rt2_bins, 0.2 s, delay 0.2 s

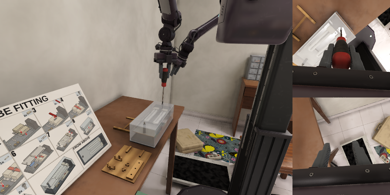R 345 -462 203, 39 -14 -91, -34 -94 0, 46. L 357 -136 256, 1 0 -100, -82 -57 0, 29. Base. Camera 216 727 454, 25 -90 -35, -96 -27 2

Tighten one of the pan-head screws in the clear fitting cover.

0 128 128 128 128 128 128 149 128 128 128 128 128 48 209 128 128 128
